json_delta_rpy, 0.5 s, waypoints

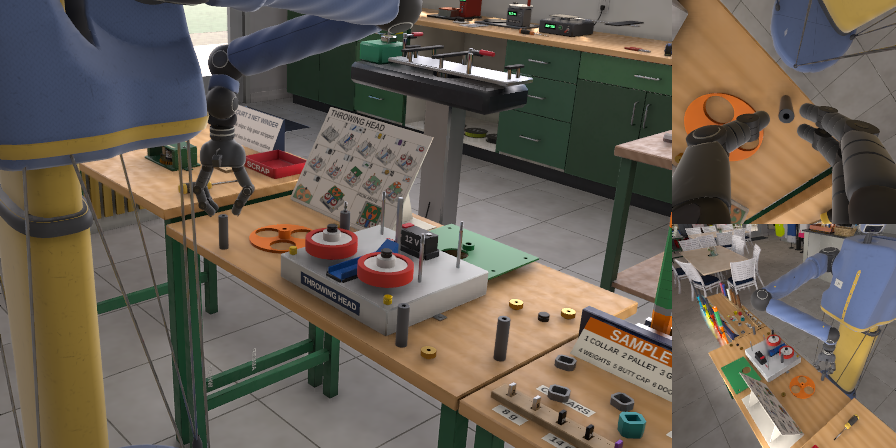R 341 121 872, 0 0 -100, -73 68 0, 38, tips 0 -31 177, 15 30 178, -15 30 178. Base. Camera -516 -1518 1548, 55 75 -36, 81 -58 3

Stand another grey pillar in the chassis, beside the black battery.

{"arm": {"position": {"x": 0.5, "y": 1.2, "z": -27.3}, "grip": 0.07, "thumb": {"thumb_x": 0.0, "thumb_y": 15.1, "thumb_z": -0.7}, "index": {"index_x": 0.0, "index_y": -14.4, "index_z": -0.5}, "middle": {"middle_x": 0.0, "middle_y": -13.4, "middle_z": -0.9}}}
